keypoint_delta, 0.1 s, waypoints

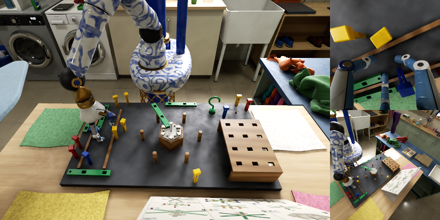R -254 577 489, 15 99 -1, -83 12 -54, 51, tips 0 -34 146, 29 17 147, -29 17 146. Base. Camera 614, -1 69 73, 100 1 0

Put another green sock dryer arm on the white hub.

R500499511497501498504500503t500500500i500500500m499500500 B500500500
